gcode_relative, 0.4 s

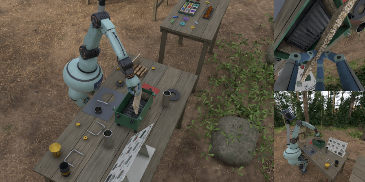R 471 -205 250, 36 0 -93, 90 26 35, 5, tips 0 -17 146, 7 5 144, -3 5 145. Base. Camera 952 -1382 1575, -27 65 -71, 90 42 5

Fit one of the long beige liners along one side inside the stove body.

G91 G1 X1.5 Y0.5 Z-43.8 A0.2 B1.0 C-1.8 S29.0
